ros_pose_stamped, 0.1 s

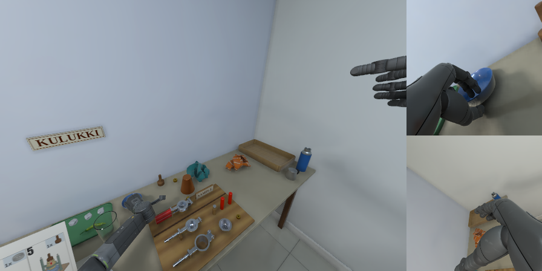R 354 -299 694, 87 45 -21, 43 -89 -15, 96, tips 15 -12 123, 21 106 124, 4 106 125, -13 107 122, -28 104 102. L 619 389 24, 31 35 -88, -59 -66 -47, 20, tips 15 -29 125, 23 -65 125, 6 -64 125, -10 -40 66, -21 -39 60. Base. Camera 84 1 695, 91 2 -40, 2 -100 0
right_pose: {position: {x: 0.3537, y: -0.2991, z: 0.6944}, orientation: {x: -0.768, y: -0.125, z: -0.596, w: 0.196}}
right_gripper: {position: 0.0960}
right_thumb: {thumb_x: 0.0149, thumb_y: -0.0120, thumb_z: 0.1231}
right_index: {index_x: 0.0211, index_y: 0.1056, index_z: 0.1242}
right_middle: {middle_x: 0.0039, middle_y: 0.1063, middle_z: 0.1253}
right_ring: {ring_x: -0.0125, ring_y: 0.1067, ring_z: 0.1216}
right_little: {little_x: -0.0281, little_y: 0.1044, little_z: 0.1022}
left_pose: {position: {x: 0.6191, y: 0.3887, z: 0.0243}, orientation: {x: -0.907, y: 0.345, z: -0.086, w: 0.225}}
left_gripper: {position: 0.0205}
left_thumb: {thumb_x: 0.0148, thumb_y: -0.0290, thumb_z: 0.1246}
left_index: {index_x: 0.0233, index_y: -0.0646, index_z: 0.1253}
left_middle: {middle_x: 0.0063, middle_y: -0.0643, middle_z: 0.1252}
left_ring: {ring_x: -0.0097, ring_y: -0.0405, ring_z: 0.0659}
left_little: {little_x: -0.0214, little_y: -0.0391, little_z: 0.0597}
base: {forward: 0.0000, left: 0.0000, turn_left: 0.000}

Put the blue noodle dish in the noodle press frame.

right_pose: {position: {x: 0.3538, y: -0.2991, z: 0.6944}, orientation: {x: -0.768, y: -0.125, z: -0.596, w: 0.196}}
left_pose: {position: {x: 0.6190, y: 0.3888, z: 0.0244}, orientation: {x: -0.907, y: 0.345, z: -0.086, w: 0.225}}
left_gripper: {position: 0.0097}
left_thumb: {thumb_x: 0.0148, thumb_y: -0.0350, thumb_z: 0.1246}
left_index: {index_x: 0.0233, index_y: -0.0596, index_z: 0.1253}
left_middle: {middle_x: 0.0063, middle_y: -0.0593, middle_z: 0.1252}
left_little: {little_x: -0.0212, little_y: -0.0393, little_z: 0.0597}
base: {forward: 0.0001, left: -0.0001, turn_left: 0.000}
